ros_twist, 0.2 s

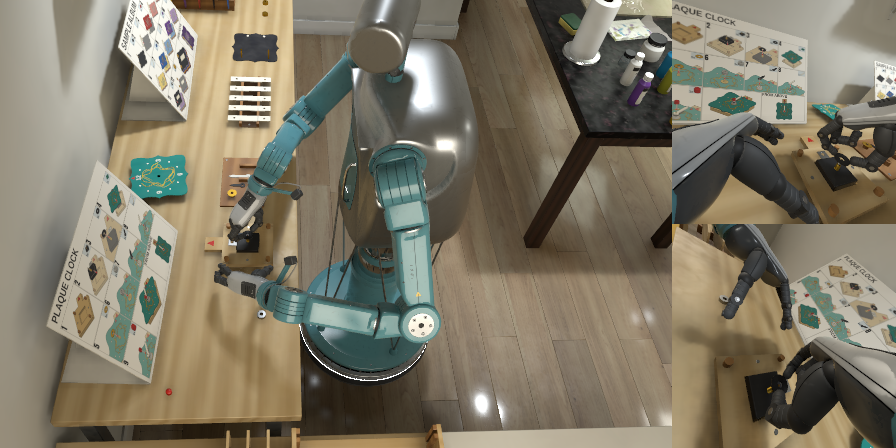R 395 123 46, 0 0 -100, 76 65 0, 11, tips 18 28 107, 18 64 108, 6 44 63. L 391 237 62, 1 -79 -62, -100 -1 0, 96, tips 15 12 123, 21 -106 124, 4 -106 125. Base. Camera 313 1066 1333, -9 -60 -79, -100 4 8

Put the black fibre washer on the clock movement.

right_twist: {linear: {x: 0.001, y: 0.000, z: -0.022}, angular: {x: 0.00, y: 0.00, z: 0.00}}
right_gripper: {position: 0.000}
right_thumb: {thumb_x: 0.000, thumb_y: 0.000, thumb_z: 0.000}
right_index: {index_x: 0.000, index_y: 0.000, index_z: 0.000}
right_middle: {middle_x: 0.000, middle_y: 0.000, middle_z: 0.000}
left_twist: {linear: {x: 0.000, y: 0.000, z: 0.000}, angular: {x: 0.00, y: 0.00, z: 0.00}}
left_gripper: {position: 0.096}
left_thumb: {thumb_x: 0.000, thumb_y: 0.000, thumb_z: 0.000}
left_index: {index_x: 0.000, index_y: 0.000, index_z: 0.000}
left_middle: {middle_x: 0.000, middle_y: 0.000, middle_z: 0.000}
cmd_vel: {linear: {x: 0.000, y: 0.000}, angular: {z: 0.00}}
